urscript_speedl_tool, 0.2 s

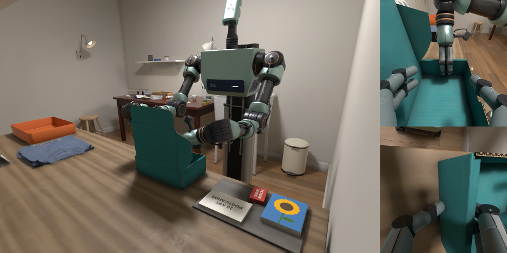R -183 406 844, 35 91 -23, 75 -42 -51, 4, tips 0 -6 142, 12 15 145, -12 14 146. L -80 303 767, -77 38 51, 58 8 81, 85, tips 0 52 146, 12 -50 147, -12 -50 147. Base. Camera 1230, -1 29 96, 100 2 0

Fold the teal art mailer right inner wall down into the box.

speedl(in_tool([0.000, 0.002, 0.001, 0.00, 0.00, 0.00]), a=5) # right
rq_move(255) # right
set_thumb([0.000, 0.000, 0.000]) # right
set_index([0.000, 0.000, 0.000]) # right
set_middle([0.000, 0.000, 0.000]) # right
speedl(in_tool([-0.001, 0.000, -0.002, 0.00, 0.00, 0.00]), a=5) # left
rq_move(83) # left
set_thumb([0.000, 0.000, 0.000]) # left
set_index([0.000, 0.000, 0.000]) # left
set_middle([0.000, 0.000, 0.000]) # left
set_base([0.042, 0.109, 0.00])
